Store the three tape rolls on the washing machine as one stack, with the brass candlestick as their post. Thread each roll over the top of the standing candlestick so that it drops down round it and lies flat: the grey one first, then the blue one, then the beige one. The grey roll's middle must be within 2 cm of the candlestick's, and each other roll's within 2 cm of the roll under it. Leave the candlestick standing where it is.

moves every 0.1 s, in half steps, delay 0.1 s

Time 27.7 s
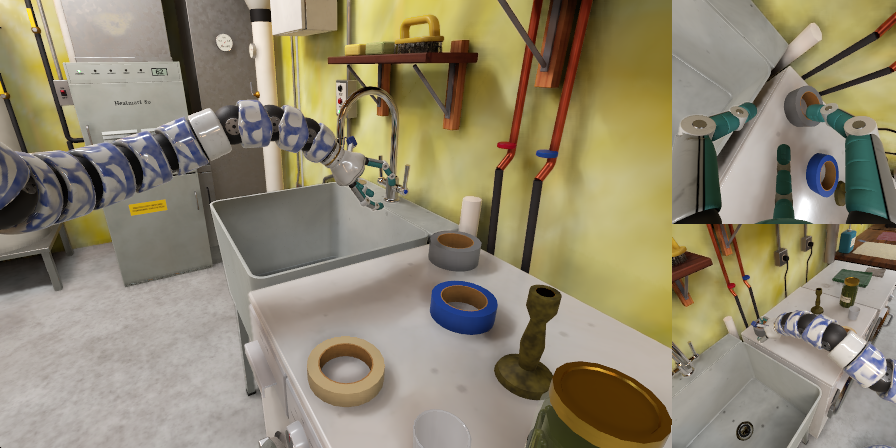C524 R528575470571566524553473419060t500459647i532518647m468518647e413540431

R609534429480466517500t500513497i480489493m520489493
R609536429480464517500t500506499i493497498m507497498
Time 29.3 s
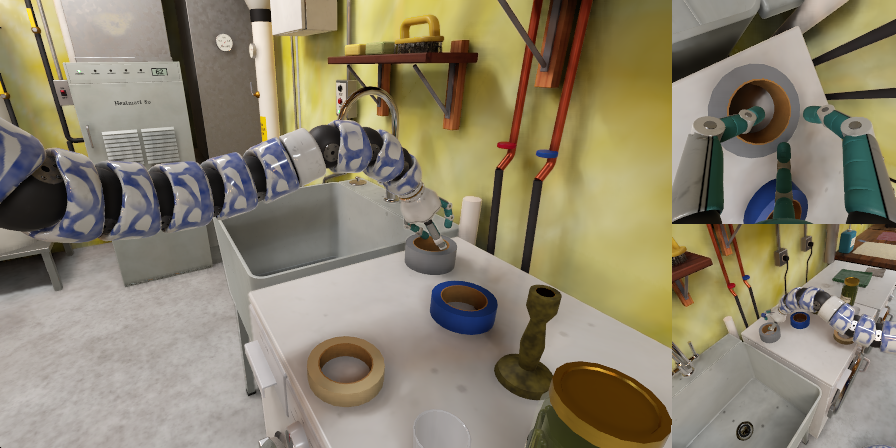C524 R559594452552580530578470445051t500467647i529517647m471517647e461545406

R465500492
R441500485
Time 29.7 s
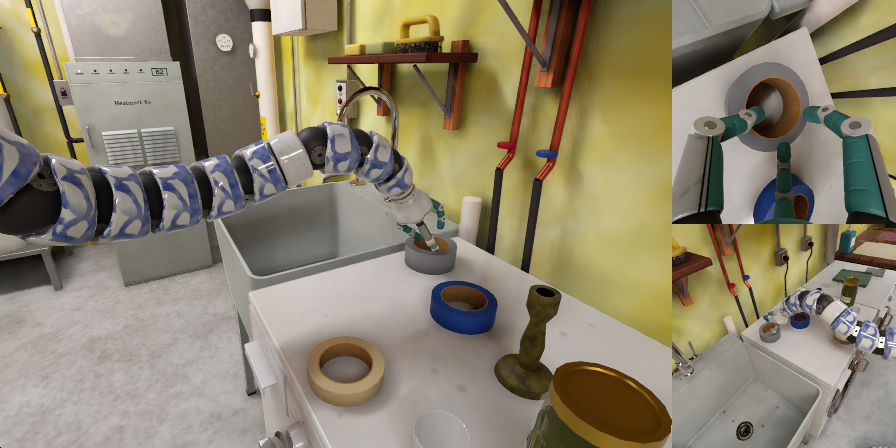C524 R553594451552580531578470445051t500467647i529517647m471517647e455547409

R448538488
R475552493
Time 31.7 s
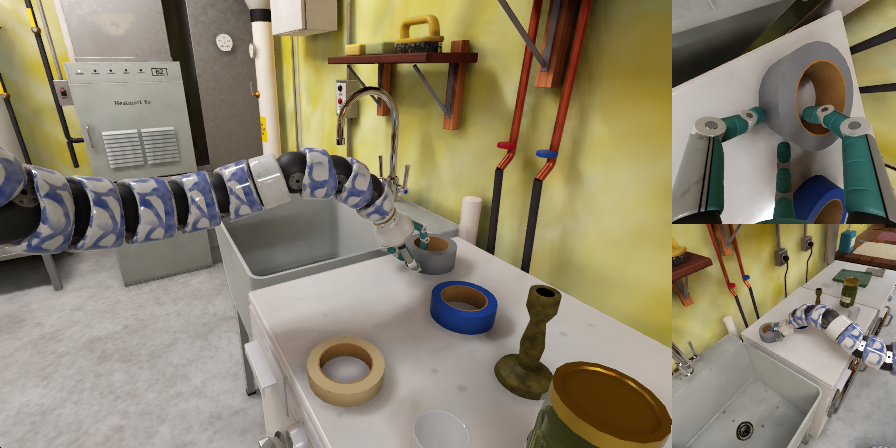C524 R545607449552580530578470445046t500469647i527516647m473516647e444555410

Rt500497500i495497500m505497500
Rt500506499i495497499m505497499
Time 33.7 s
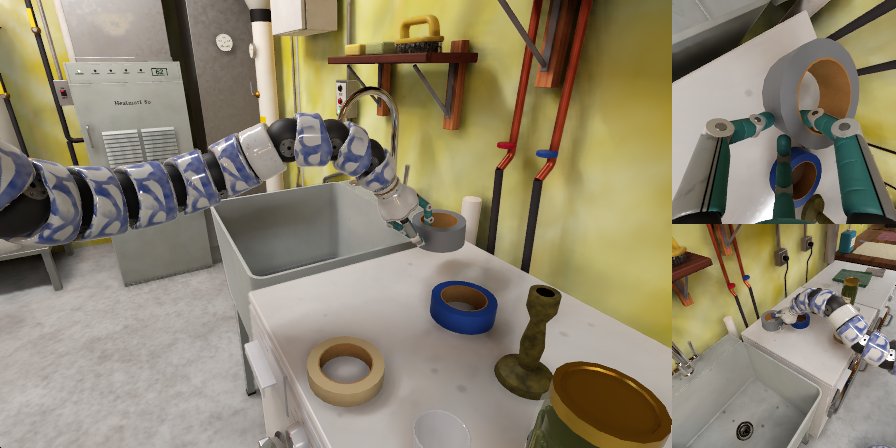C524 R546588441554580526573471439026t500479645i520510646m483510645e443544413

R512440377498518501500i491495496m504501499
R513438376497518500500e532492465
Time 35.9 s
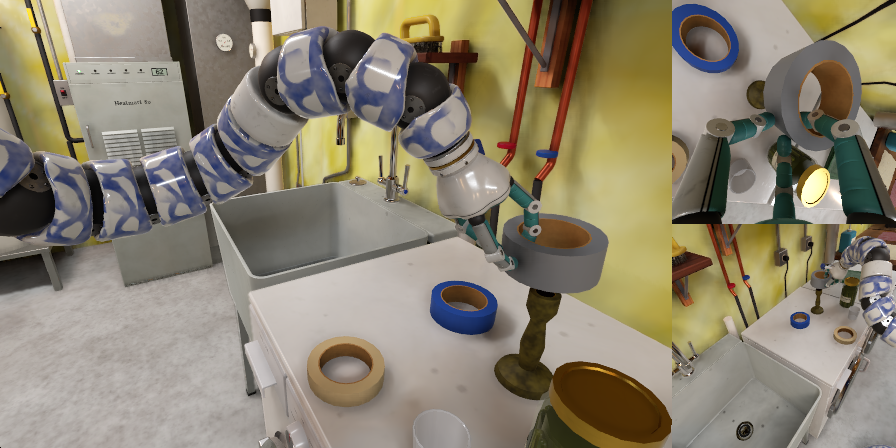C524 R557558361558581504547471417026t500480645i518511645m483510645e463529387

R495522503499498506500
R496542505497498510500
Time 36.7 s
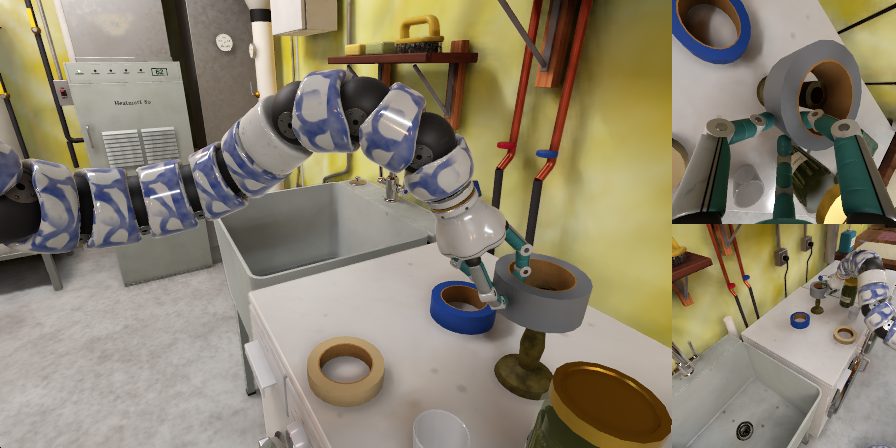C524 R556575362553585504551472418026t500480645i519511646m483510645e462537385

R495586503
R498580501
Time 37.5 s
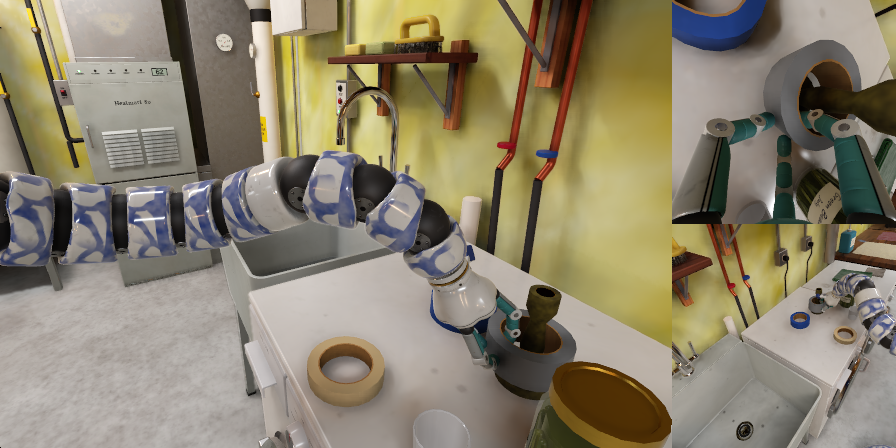C524 R558600362552585504551472418025t500480645i519511645m483510645e458550380

R498506501
hold
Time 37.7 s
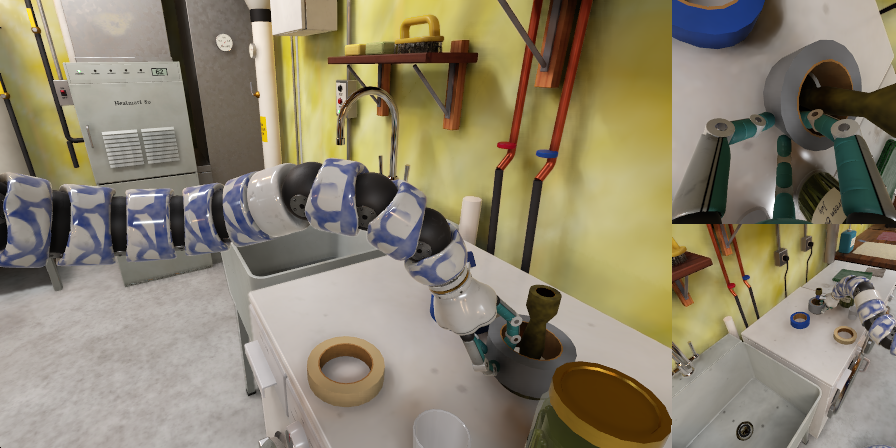C524 R559603362553585504551472418025t500480645i519511645m483510645e458552380

hold
hold
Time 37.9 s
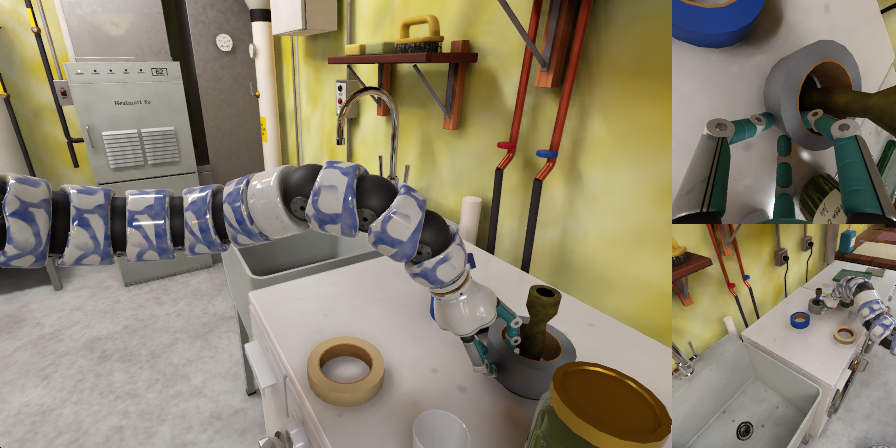C524 R559603362553585504551472418025t500480645i519511645m483510645e458552380

R497498500500500500500t500502499i494497497m503501499
Rt500501500i498499499m501500500
Rt500499500i501501500m499501500
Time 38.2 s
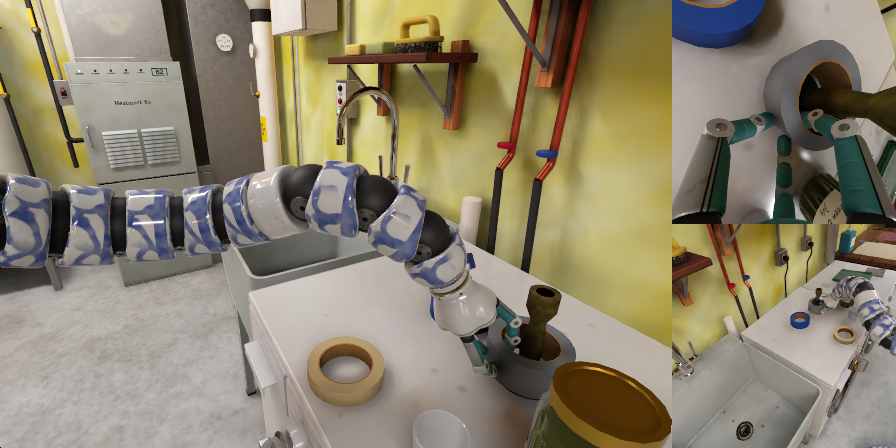C524 R559603362553585504551472418026t500479645i519511646m483510645e458552380

Rt500496500i503501500m497502500
Rt500495500i503501500m496503500
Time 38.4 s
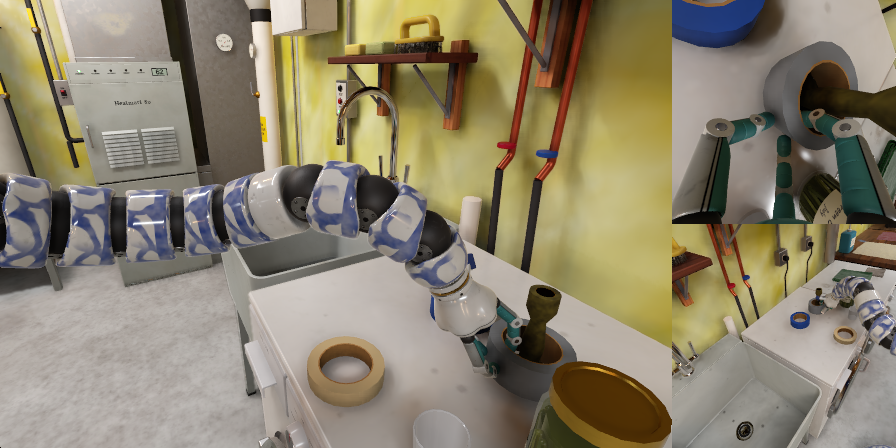C524 R559603362552585504551472418028t500479645i520512646m482511645e458552380

Rt500497500m497502500
Rt500497501i502501501m496502501
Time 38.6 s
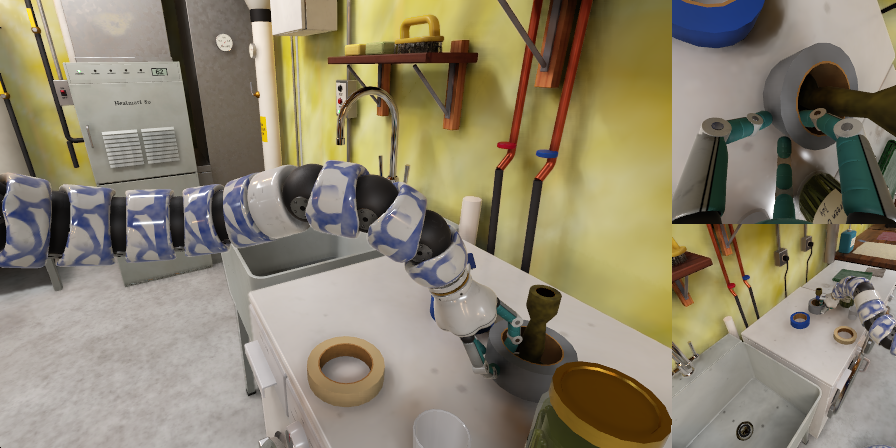C524 R559603362553585504551472418033t500475645i522513646m480512645e458552380

Rt500497501i502501500
Ri502501500m497501501
R496498501i502501500
R494496502t500499500
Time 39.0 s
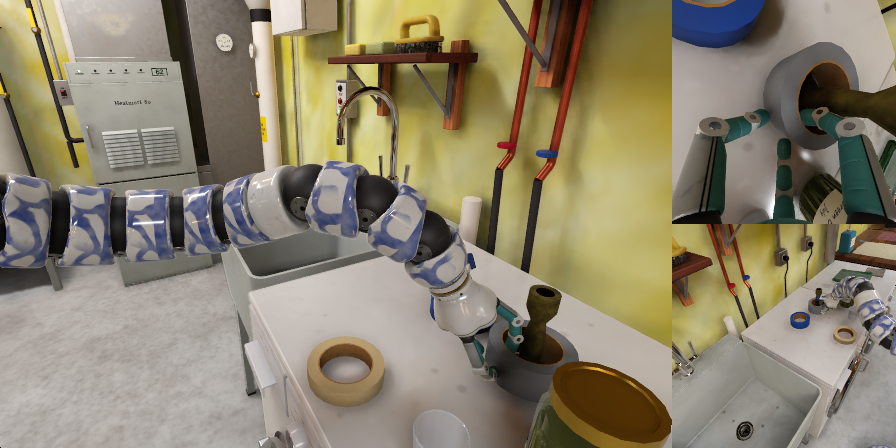C524 R559603362553585504551472418039t500473646i524514646m477514646e458552380

R493492500m499501500
R490484500
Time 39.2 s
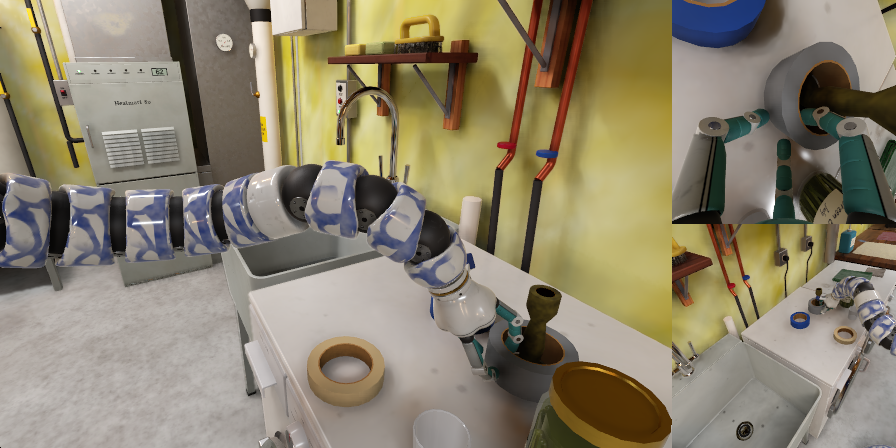C524 R558603362553585504551472418040t500472646i524514646m476514646e458552380

R484470499
R477456499
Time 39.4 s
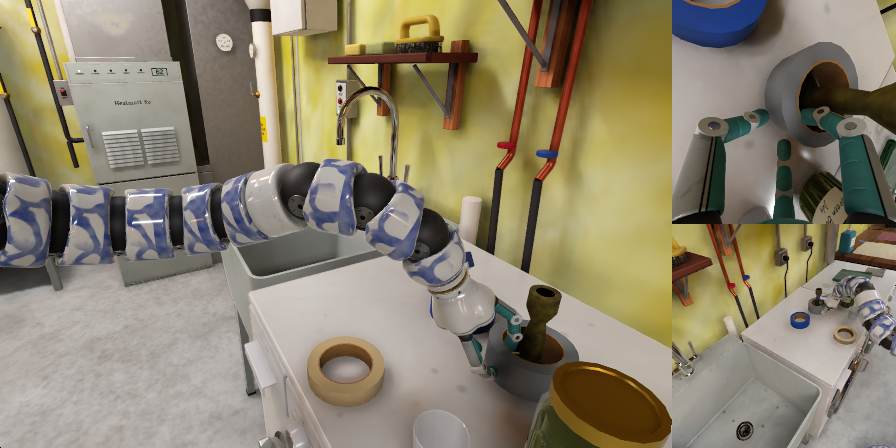C524 R558602362553585504551472418041t500472646i525514646m476514646e458551380

R461442500
R446436511500498500500e473476534
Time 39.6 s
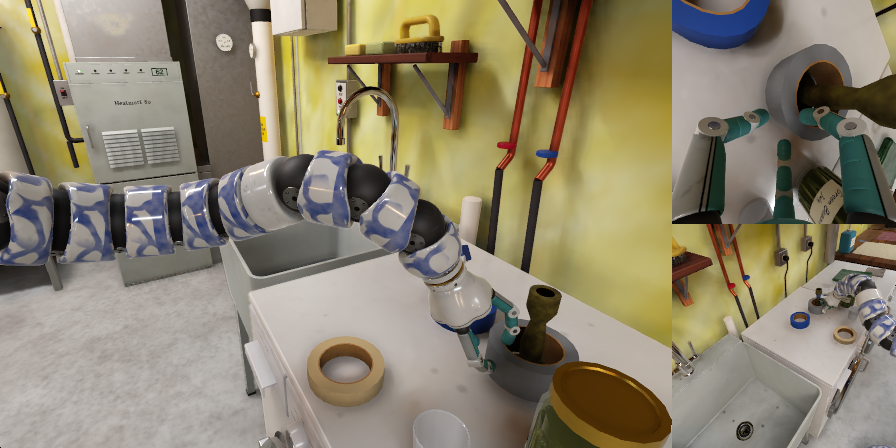C524 R556598361553585504551472418041t500472646i525514646m475515646e457550382

R441440541500494500500
R448446573500488497500
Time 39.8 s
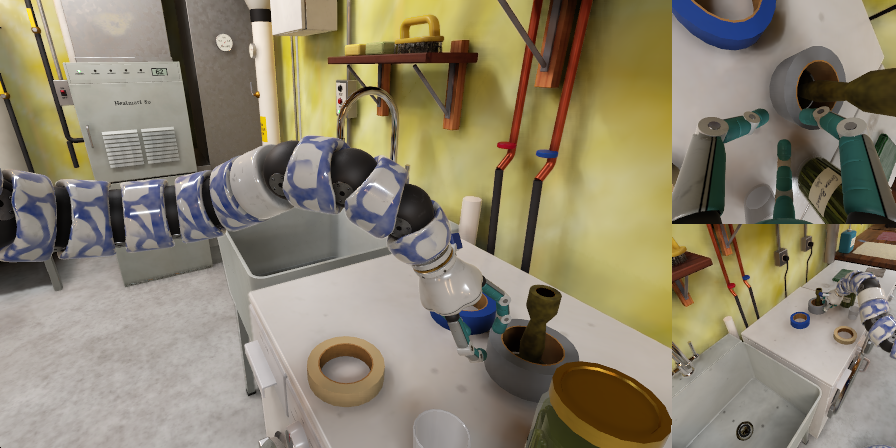C524 R551593362553585505551472419041t500472646i525514646m475515646e455547385

R464464601500484497500e465500551
R474478616502480496500e469508546
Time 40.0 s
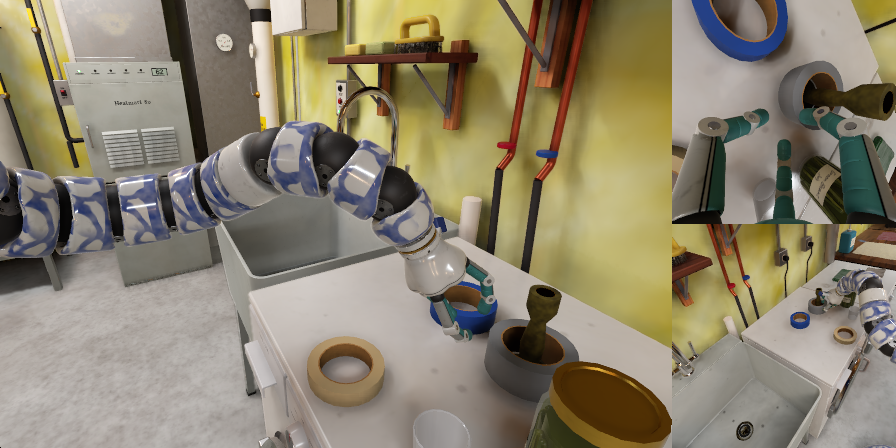C524 R547588369554584507554472420041t500472646i525514646m475515646e451545389

R482494625502480496500e471512545
R487508621502480496500
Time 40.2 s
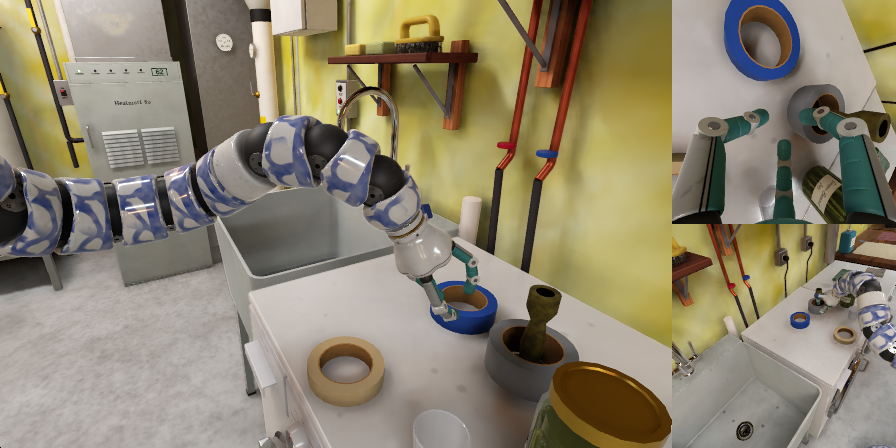C524 R545587379554584510558472424041t500472646i525514646m475515646e448546394

R493530605502484496500
R500546583502486496500e485530513
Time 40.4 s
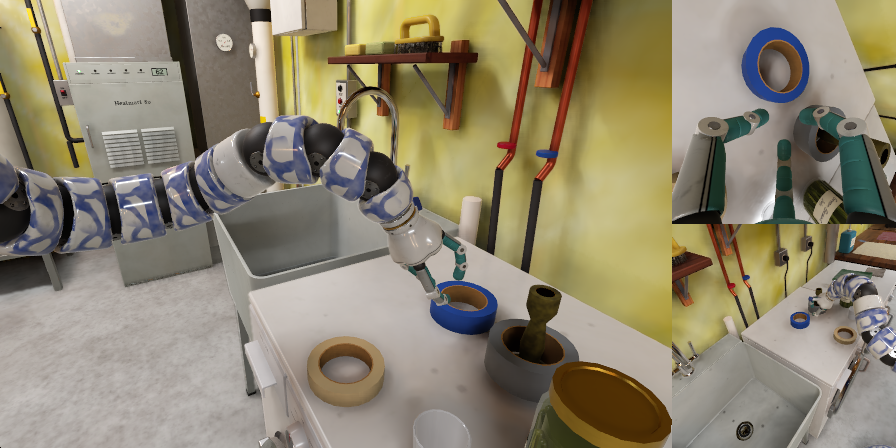C524 R545588390554583514562472427041t500472646i525514646m475515646e445547398

R504552551e493538497
R507540524
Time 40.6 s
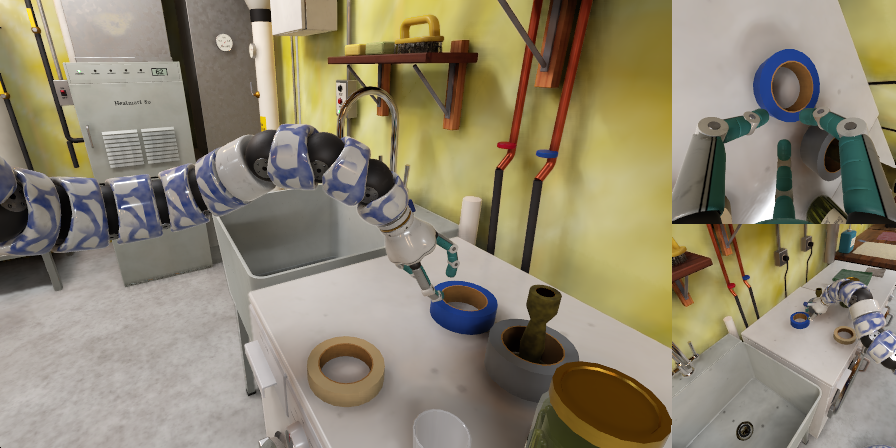C524 R545593397554583516565472429041t500472646i525514646m475515646e443548400

R505524507
R500510503
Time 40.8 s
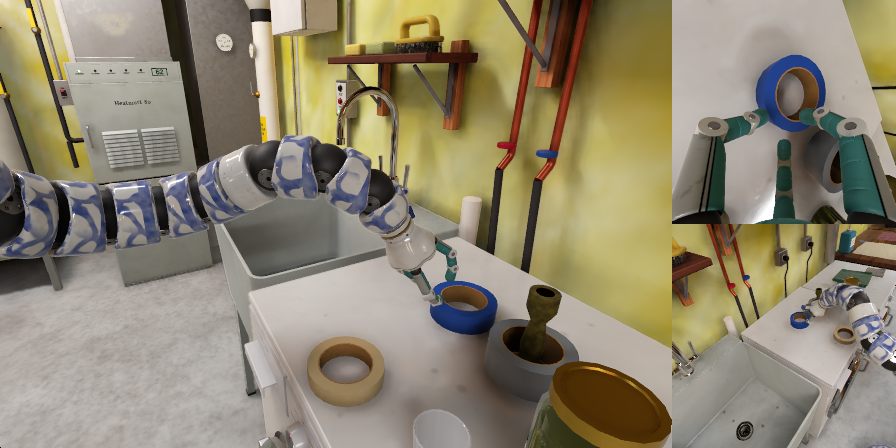C524 R546596399554582517565471430041t500472646i525514646m475515646e443552399

hold
hold
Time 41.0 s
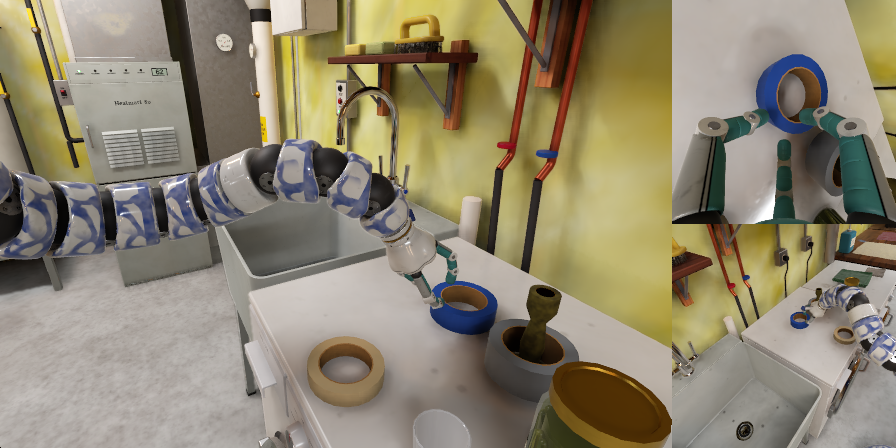C524 R546597399554582517565471430041t500472646i525514646m475515646e443552399

hold
R500516500t500494500i505503500m495502500
R501534502
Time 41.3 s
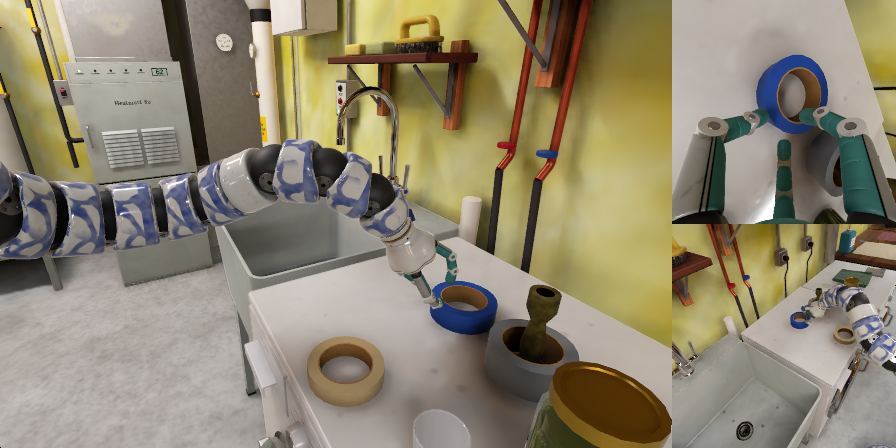C524 R546597399555582517565471430041t500472646i525514646m475515646e443552399

R504548502m496502500
R504548502500500500500
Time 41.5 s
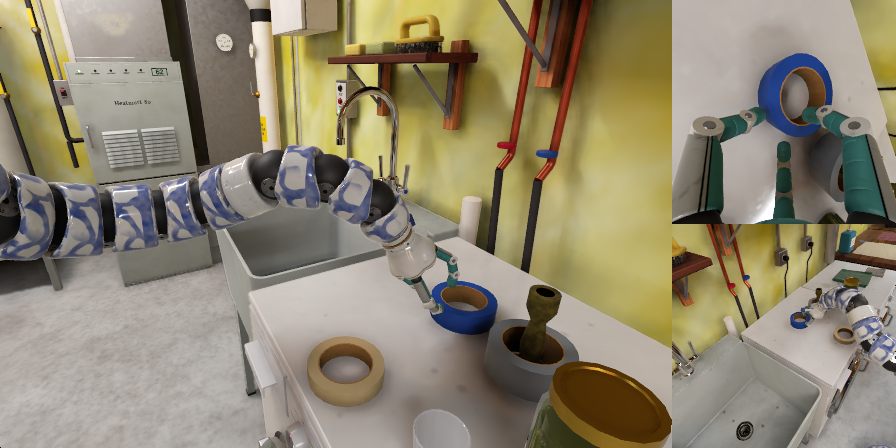C524 R546601399554582517565472430050t500467646i528516646m472516646e443554398

R501542502
R497534502
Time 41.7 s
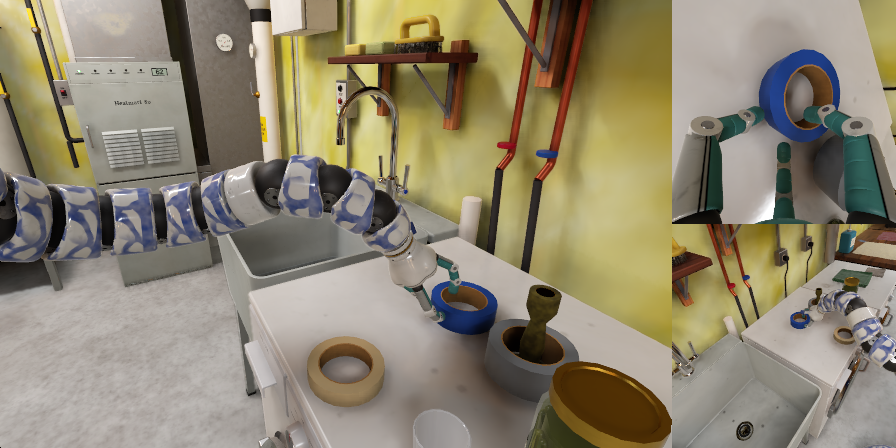C524 R547605399554582517565471430052t500466646i529517646m471517646e443556397

R496520501
hold
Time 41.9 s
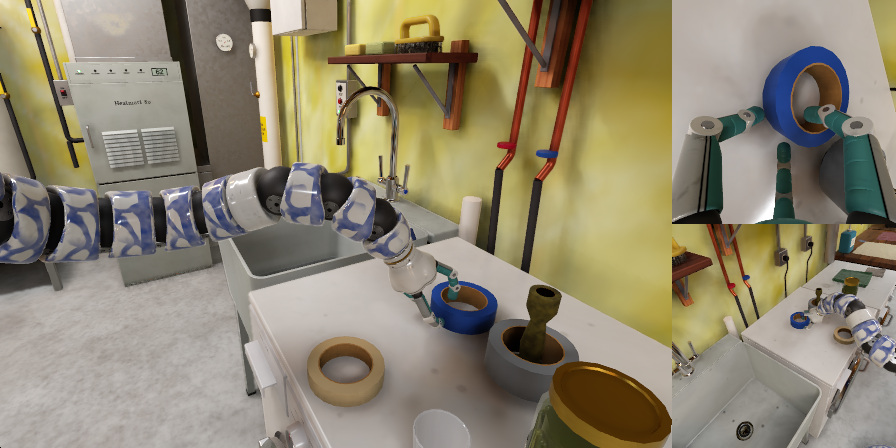C524 R547608400554582517565472430052t500466646i530517646m471517646e443557396

hold
R497498500
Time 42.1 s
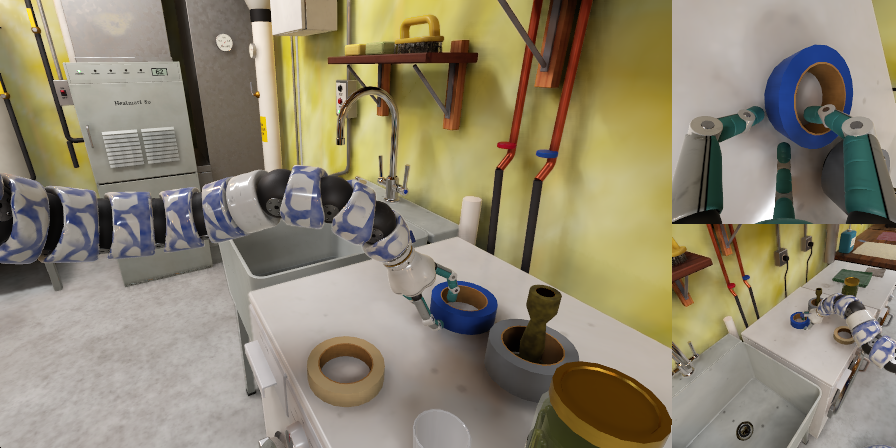C524 R547609399554582517565472430052t500466646i530517646m471517646e443558396

hold
Rt500505500i495497500m505497500
Rt500511500i490494500m510494500
Ri490494500m510494500
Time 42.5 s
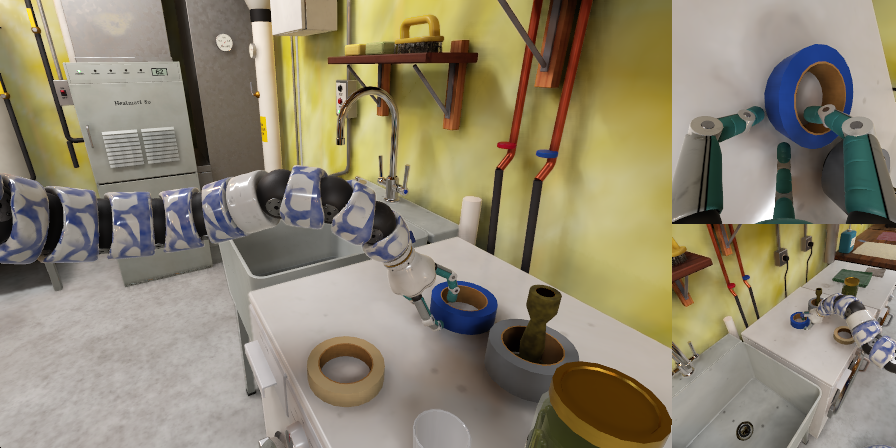C524 R547609399554582517565472430051t500467646i529517646m471516646e443558396

Rt500501500i499499500m502499500
Rt500504499i494497498m506497498
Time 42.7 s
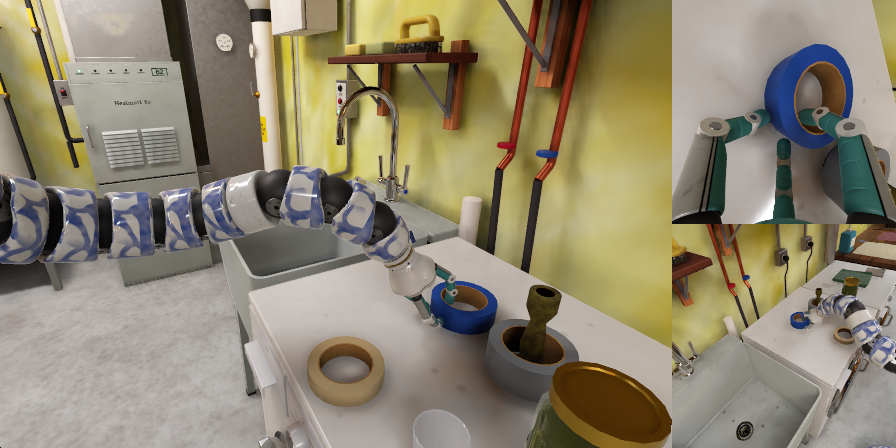C524 R547609399554582517565472430035t500475646i522513646m478512647e443558396

Rt500500501i499499499m502499499
Rt500505499i494497498m506497498
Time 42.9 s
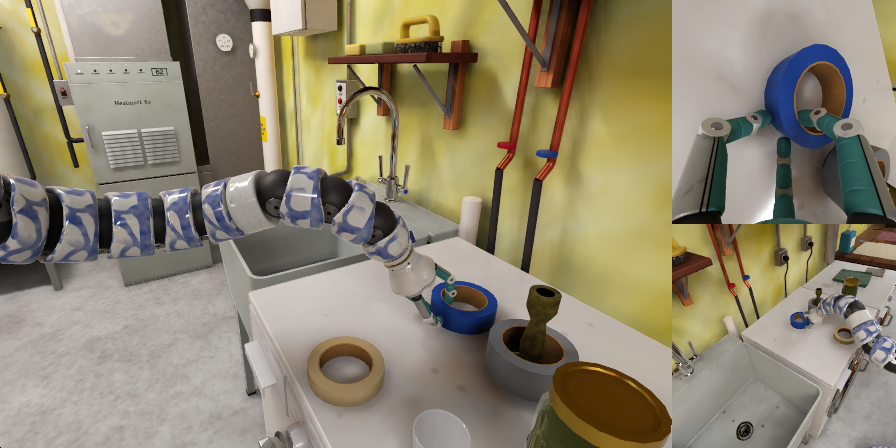C524 R547609399554582517565472430032t500476646i521512646m480511646e443558396

Ri494497498m506497498
hold
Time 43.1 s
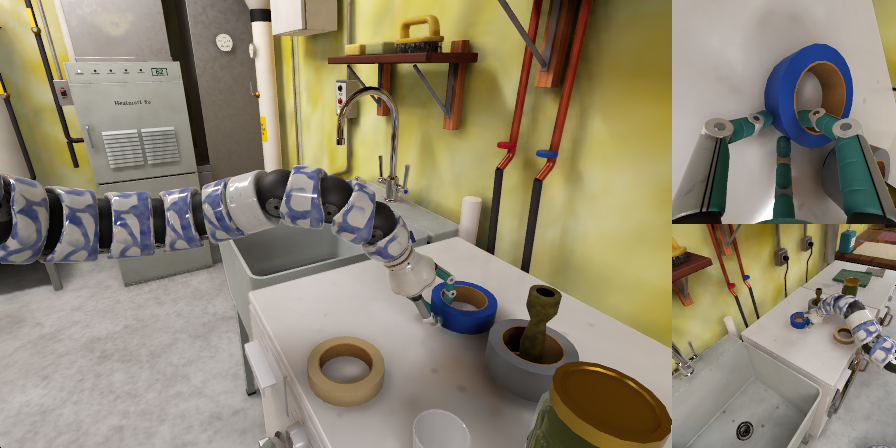C524 R547609399554582517565472430030t500477646i520511646m481511646e443558396

Rt500503499i494497498
hold
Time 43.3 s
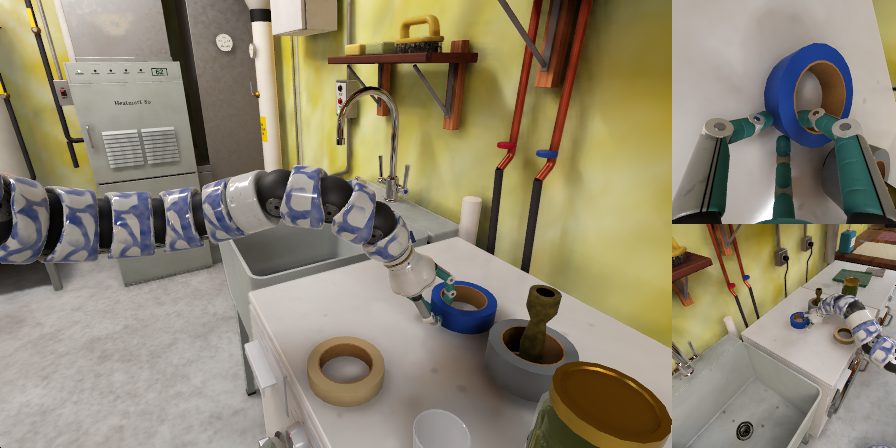C524 R547609399554582517565472430029t500477646i520511646m481510646e443558396

hold
R497482500i493496497
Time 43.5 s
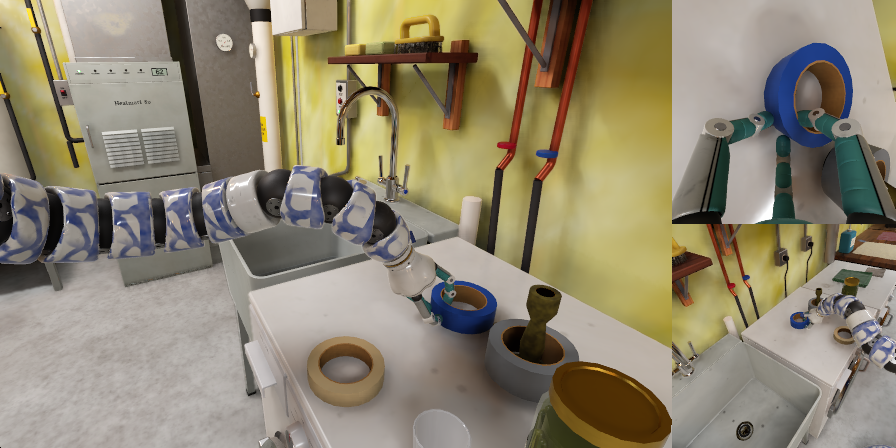C524 R547609399554582517565472430028t500478646i520511646m482510646e443558396

R497462500500502500500m505499498
R497430502500504500500
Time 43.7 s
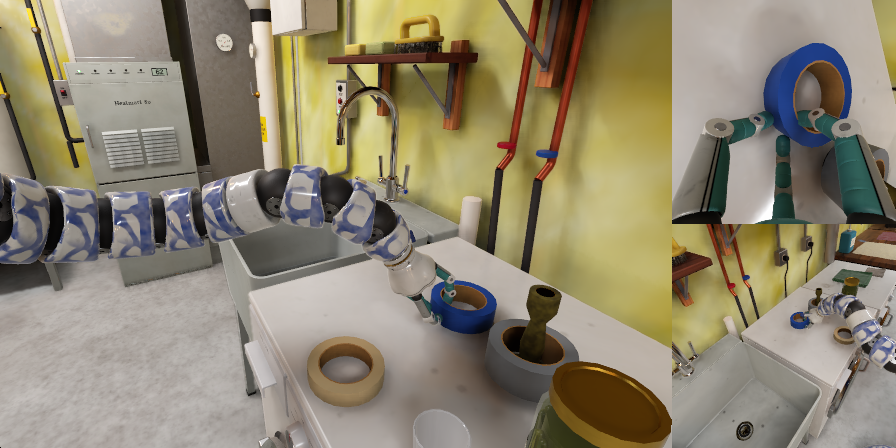C524 R547608399554582517565472430028t500478646i520511646m482509645e443558396

R495404506500506500500
R497382502500508500500m505500499
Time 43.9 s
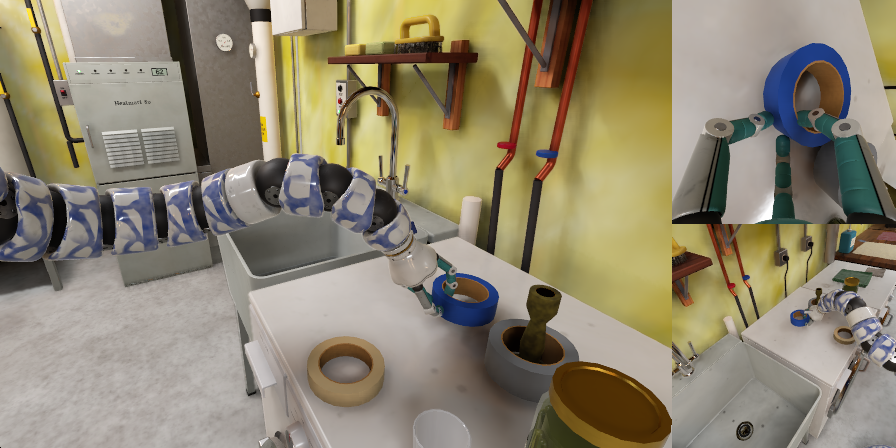C524 R547602399554583516564472429027t500478646i520511646m482509645e443555397

R501366494500512497500m505501499
R506366474500514497500
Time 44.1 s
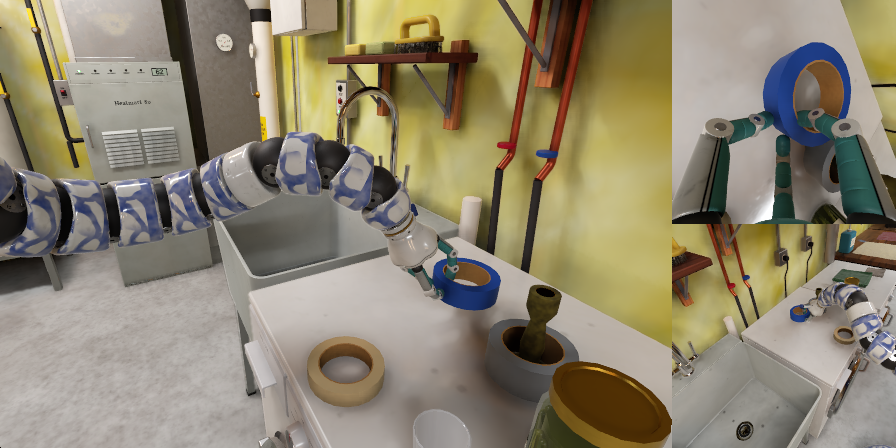C524 R547592399554583515563472427027t500478646i520511646m482509645e444551400

R512374455502514499500
R518386429500512500500
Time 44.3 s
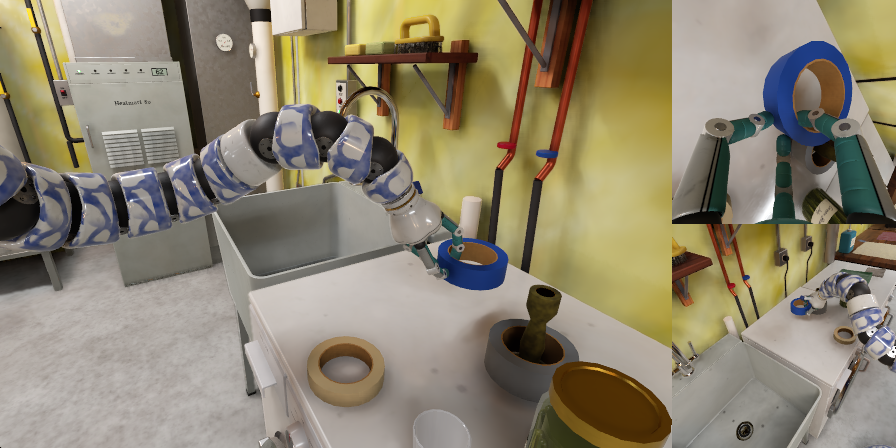C524 R547581397556582513559471425027t500478646i520511646m483509645e446544402

R526396411500512500500e563454461
R526410398499512498500e563458454
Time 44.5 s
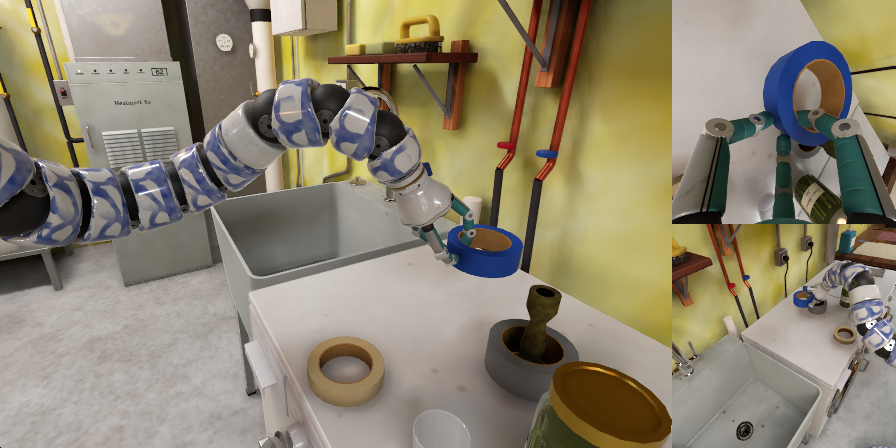C524 R549571391556582511557472423027t500478646i520511646m483509645e450539401

R527420393499512498500i493495497
R528440390500512497500
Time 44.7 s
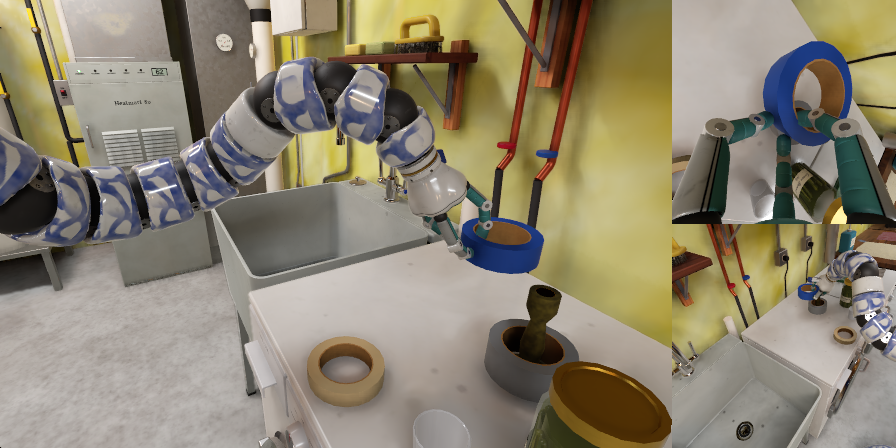C524 R552564382556582509554471421027t500478646i520511646m483509645e455536398

R526464391500512500500
R521488412m503501499
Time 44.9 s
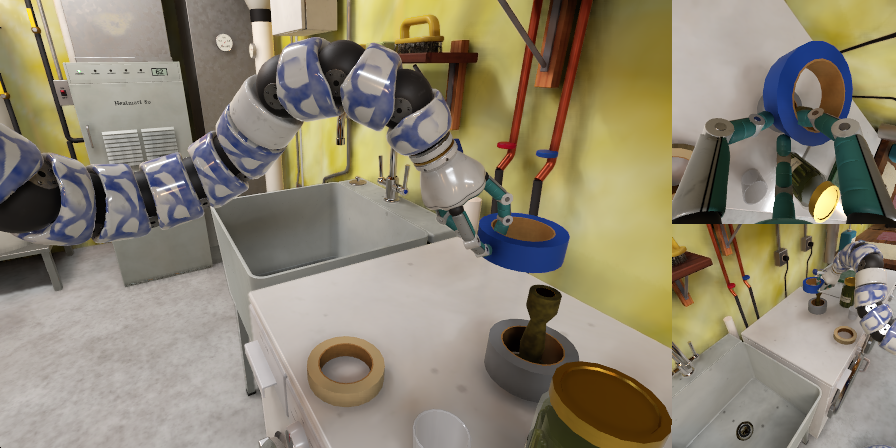C524 R555559372557582507551472419027t500478646i520510646m483509645e460532393

R514502439500506500500
R505506469
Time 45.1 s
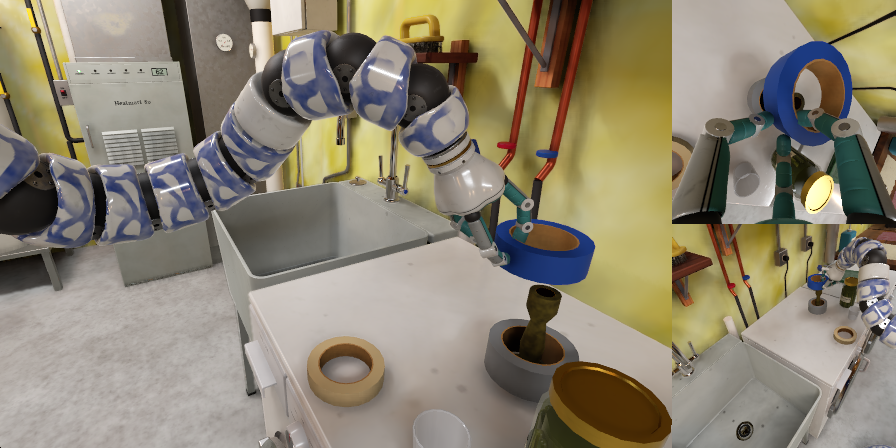C524 R557559364556583505549472418027t500478646i520510646m483509645e464531387

R499502488500502497500
Re495490503
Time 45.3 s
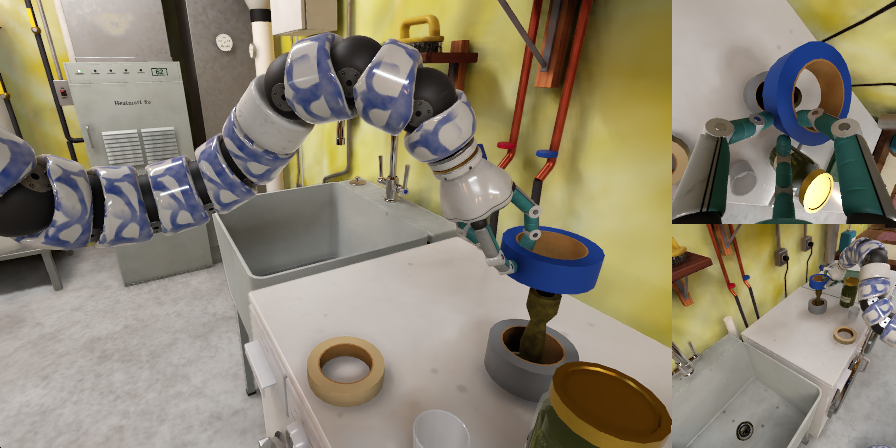C524 R558560362556583505548472417027t500478646i520510646m483509645e465532385

Ri492496496
hold
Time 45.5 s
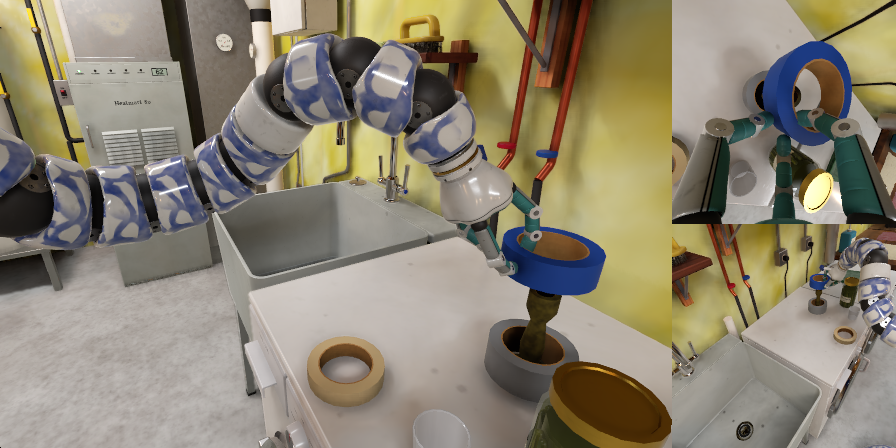C524 R558560362557582505548472417027t500478646i520510646m483509645e465532385

hold
R496514501499502498500
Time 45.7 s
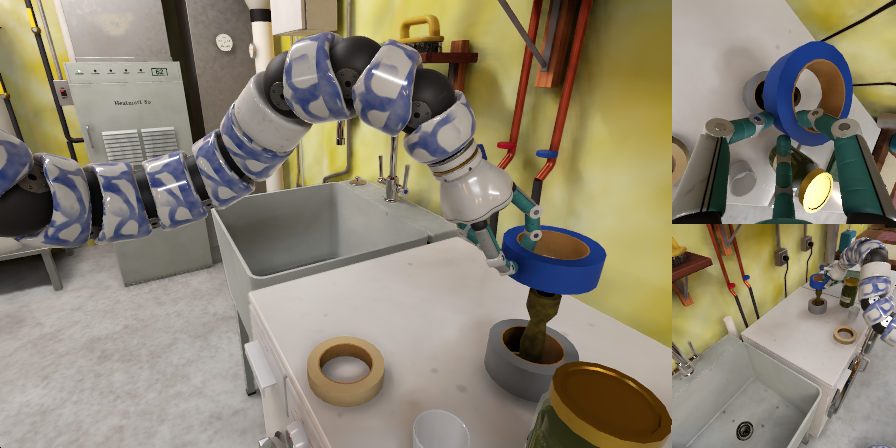C524 R558560362557582505548472417027t500478646i520511646m483509645e464530386

R493532500499506498500
R490554500
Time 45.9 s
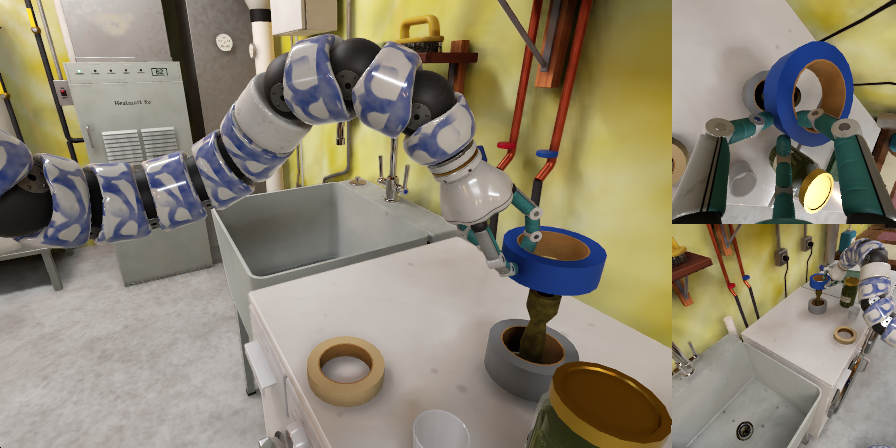C524 R558561362557582504547471417027t500478646i520511646m483509645e464531386

R488566501500506500500
R491574501m503501500
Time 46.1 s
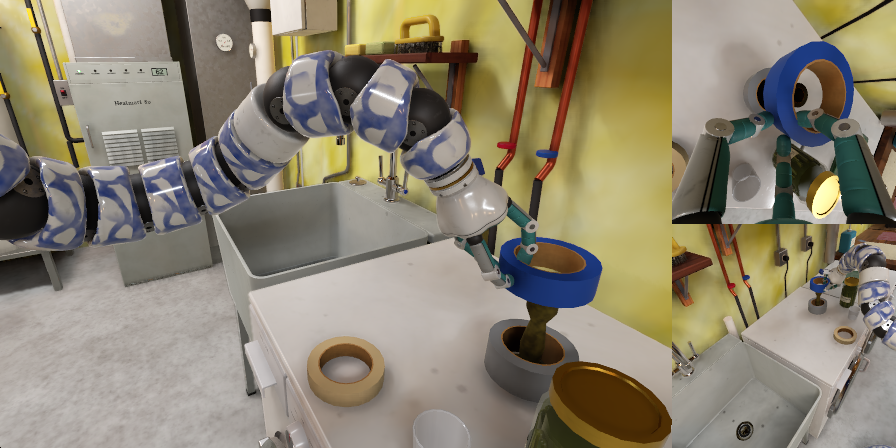C524 R557566362557582503546471416027t500478646i519511646m483510645e462533386

R496578501i493496497
R498580501499502498500i493495497
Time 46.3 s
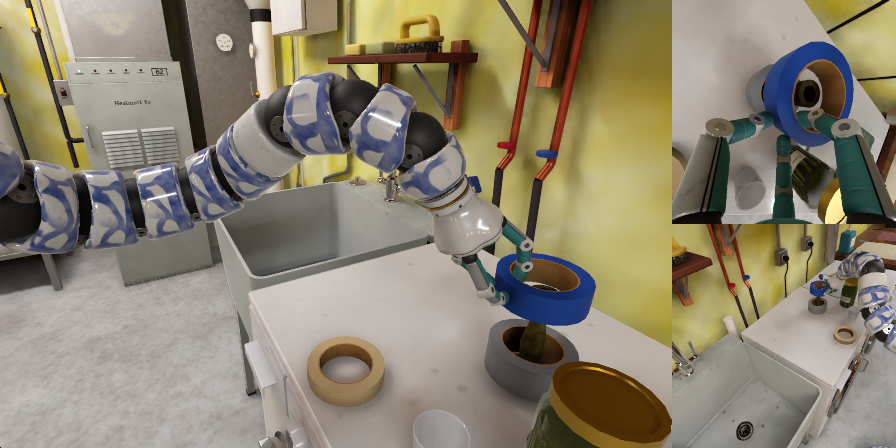C524 R557573362557582502545471415027t500478646i519511646m483510645e460537386

R500576500
R504564502
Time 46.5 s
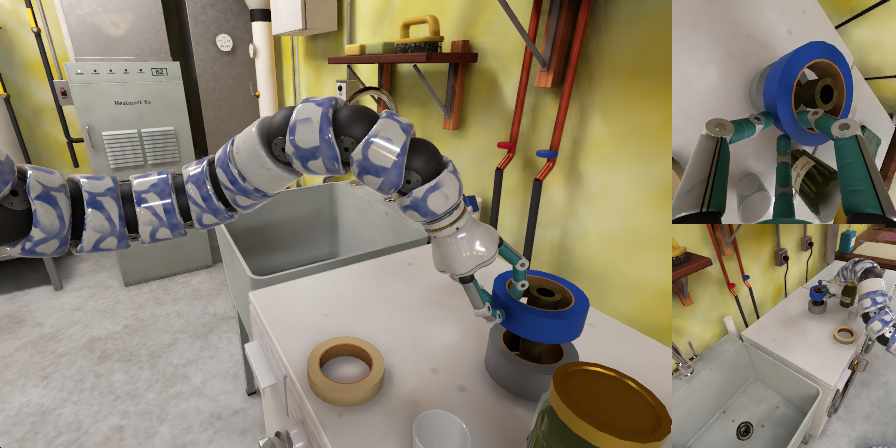C524 R557580362557582502544471415027t500478646i519511646m483510646e459541386

R507552503499500498500
R506538501
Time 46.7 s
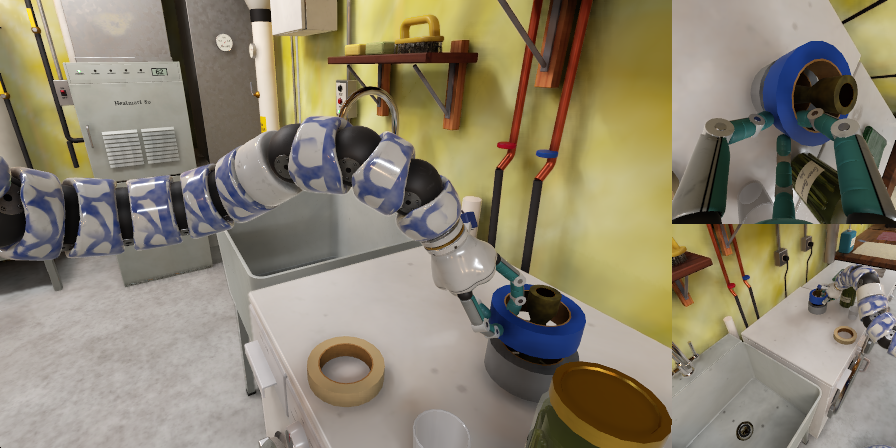C524 R557586362557582501544471415027t500478646i520510646m483509646e457545385

R502526499
R497514500
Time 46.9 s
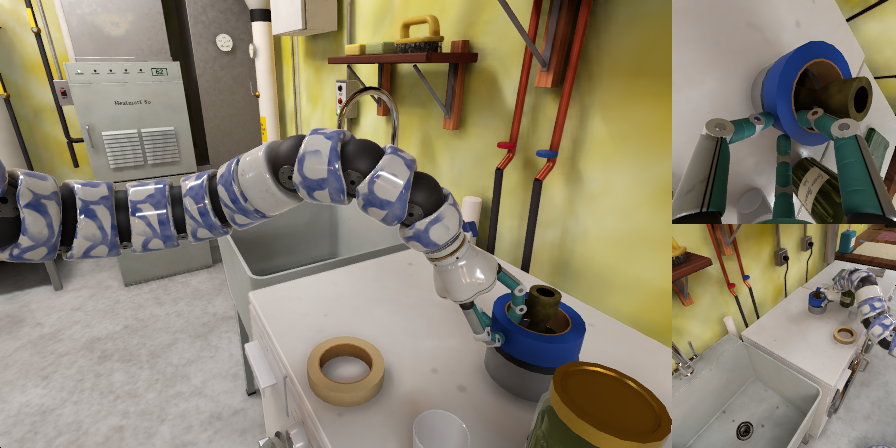C524 R558590362557582501544470415027t500478646i520510646m483509646e457547384

hold
hold
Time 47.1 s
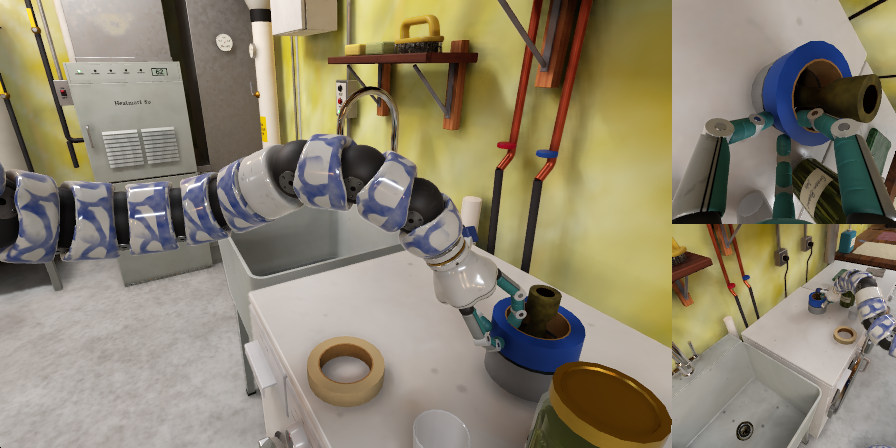C524 R558591362557582501544470415027t500478646i520510646m483509646e457548384

hold
Ri494496497m502501499
Rt500501500i498499499m501500500
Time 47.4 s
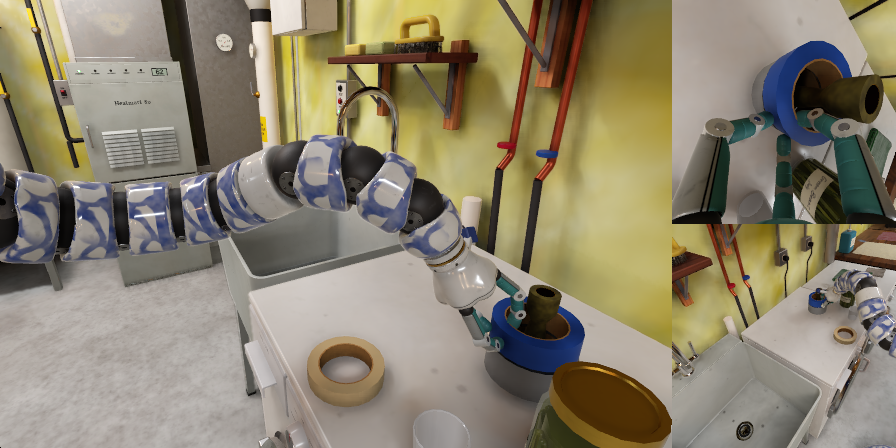C524 R558591362557582501544470415027t500478646i520510646m483509646e457548384

R496498501t500499500i501501500m499501500
Rt500497500i503502500m497502500
